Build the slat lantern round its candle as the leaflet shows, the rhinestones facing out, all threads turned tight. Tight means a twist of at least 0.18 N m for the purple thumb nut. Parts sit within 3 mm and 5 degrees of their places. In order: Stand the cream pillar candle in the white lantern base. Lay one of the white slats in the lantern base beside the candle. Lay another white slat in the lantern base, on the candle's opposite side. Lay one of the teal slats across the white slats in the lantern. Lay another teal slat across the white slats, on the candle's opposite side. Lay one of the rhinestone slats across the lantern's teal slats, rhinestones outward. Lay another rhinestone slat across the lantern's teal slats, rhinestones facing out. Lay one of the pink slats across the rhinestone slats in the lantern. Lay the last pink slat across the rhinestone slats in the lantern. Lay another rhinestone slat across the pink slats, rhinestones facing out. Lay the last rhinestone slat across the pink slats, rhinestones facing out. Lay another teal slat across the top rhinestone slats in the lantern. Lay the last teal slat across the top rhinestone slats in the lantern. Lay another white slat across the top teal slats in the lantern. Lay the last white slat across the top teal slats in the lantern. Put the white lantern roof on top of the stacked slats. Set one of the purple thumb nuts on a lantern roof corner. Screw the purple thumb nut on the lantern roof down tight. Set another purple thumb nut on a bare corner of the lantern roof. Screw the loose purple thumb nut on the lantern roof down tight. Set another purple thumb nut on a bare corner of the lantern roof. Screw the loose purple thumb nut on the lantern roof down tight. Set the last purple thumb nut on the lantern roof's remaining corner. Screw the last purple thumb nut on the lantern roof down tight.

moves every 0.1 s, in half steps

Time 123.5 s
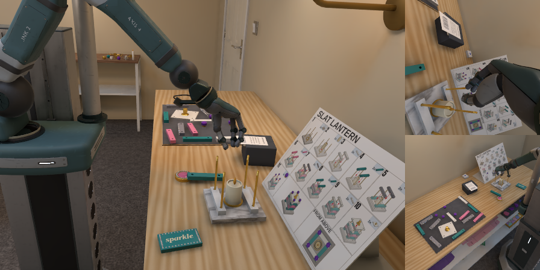C523 R525593456525591467585495552013t515527625i521553626m505556626e421488451

Rt500507500m500495500
Rt500507500m500495500
R502494499t500496500i500513500m500513500
R507478500t500482500i500528501m500524501
R518478502t500470500i500538500m500536500
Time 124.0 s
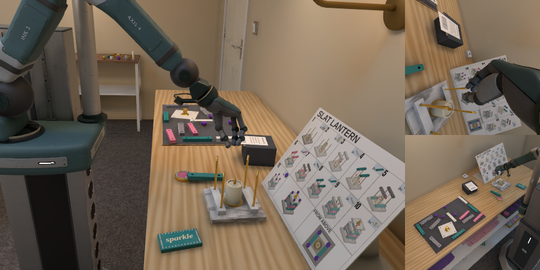C523 R525591456525591467585496552020t515528625i521562626m505564626e420488451

R538506502t500464499i500536500m500536500
R554536503t500466496i500533495m500539495
R556548502t500472492i500529490m500531491
R541538503t501481492i500521490
R518518502t499488493m500510494
